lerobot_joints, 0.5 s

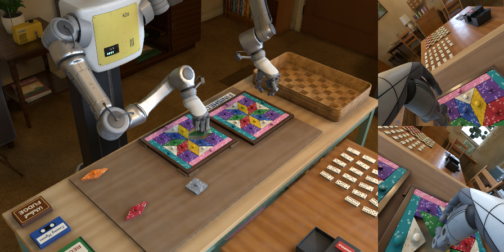R joints 50 12 -74 108 12 -112 102, 528 76 54, 3 -1 -100, 97 -25 3, 1, tips 18 38 122, 19 64 124, 7 47 74, -11 44 65. L joints 101 78 -122 104 -117 33 -109, 616 370 141, 0 -1 -100, -100 -9 0, 11, tips 17 -32 122, 18 -70 124, 7 -47 80, -11 -44 71. Torso joints 708. Base. Camera 1460 -905 1092, -57 56 -60, 70 71 0
{"right_j1.pos": 49.9, "right_j2.pos": 11.6, "right_j3.pos": -74.5, "right_j4.pos": 108.4, "right_j5.pos": 12.3, "right_j6.pos": -112.0, "right_j7.pos": 101.7, "right_grip.pos": 1, "right_thumb_x.pos": 17.6, "right_thumb_y.pos": 37.9, "right_thumb_z.pos": 122.2, "right_index_x.pos": 18.6, "right_index_y.pos": 63.9, "right_index_z.pos": 123.6, "right_middle_x.pos": 6.8, "right_middle_y.pos": 46.7, "right_middle_z.pos": 74.5, "right_ring_x.pos": -10.7, "right_ring_y.pos": 44.5, "right_ring_z.pos": 65.3, "left_j1.pos": 101.5, "left_j2.pos": 78.1, "left_j3.pos": -122.4, "left_j4.pos": 103.7, "left_j5.pos": -117.4, "left_j6.pos": 33.4, "left_j7.pos": -109.3, "left_grip.pos": 10, "left_thumb_x.pos": 16.6, "left_thumb_y.pos": -31.8, "left_thumb_z.pos": 122.4, "left_index_x.pos": 17.9, "left_index_y.pos": -70.0, "left_index_z.pos": 124.0, "left_middle_x.pos": 6.9, "left_middle_y.pos": -47.1, "left_middle_z.pos": 79.9, "left_ring_x.pos": -11.1, "left_ring_y.pos": -43.7, "left_ring_z.pos": 70.9, "t1.pos": 708.4, "forward.pos": 0.0, "left.pos": 0.0, "turn_left.pos": 0.0}

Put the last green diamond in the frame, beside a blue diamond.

{"right_j1.pos": 49.4, "right_j2.pos": 11.0, "right_j3.pos": -75.0, "right_j4.pos": 107.5, "right_j5.pos": 11.7, "right_j6.pos": -111.4, "right_j7.pos": 102.4, "right_grip.pos": 0, "right_thumb_x.pos": 17.4, "right_thumb_y.pos": 40.1, "right_thumb_z.pos": 121.5, "right_index_x.pos": 18.9, "right_index_y.pos": 61.0, "right_index_z.pos": 122.5, "right_middle_x.pos": 6.8, "right_middle_y.pos": 47.7, "right_middle_z.pos": 73.5, "right_ring_x.pos": -10.6, "right_ring_y.pos": 44.5, "right_ring_z.pos": 65.3, "left_j1.pos": 101.4, "left_j2.pos": 78.0, "left_j3.pos": -122.4, "left_j4.pos": 103.7, "left_j5.pos": -117.5, "left_j6.pos": 33.3, "left_j7.pos": -109.2, "left_grip.pos": 11, "left_thumb_x.pos": 16.9, "left_thumb_y.pos": -31.9, "left_thumb_z.pos": 122.4, "left_index_x.pos": 17.9, "left_index_y.pos": -69.6, "left_index_z.pos": 123.9, "left_middle_x.pos": 6.9, "left_middle_y.pos": -47.4, "left_middle_z.pos": 79.6, "left_ring_x.pos": -11.0, "left_ring_y.pos": -43.9, "left_ring_z.pos": 70.5, "t1.pos": 709.3, "forward.pos": 0.0, "left.pos": -0.1, "turn_left.pos": 0.0}
